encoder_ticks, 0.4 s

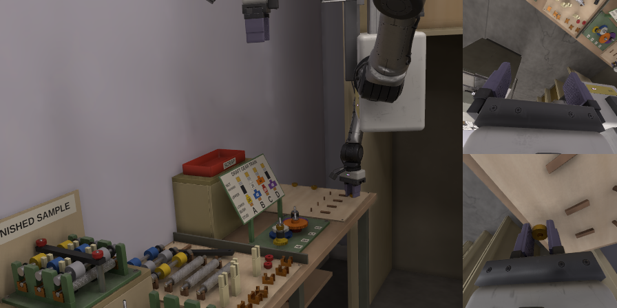R joints -32 81 -46 114 21 -33 17, 89 -465 49, 0 0 -100, 75 -66 0, 25. L joints 12 125 12 104 130 -103 19, 327 461 729, 0 0 -100, 0 -100 0, 94. Torso joints 498. Base. Camera 173 1678 756, 18 -95 -23, -98 -17 -7
1683,2973,1522,3344,2285,1672,2244,25,2188,3469,2180,3230,3532,876,2259,94,498,0,0,2048

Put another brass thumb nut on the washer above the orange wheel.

1765,2947,1495,3406,2321,1567,2022,0,2188,3469,2181,3230,3532,876,2259,94,498,0,0,2048
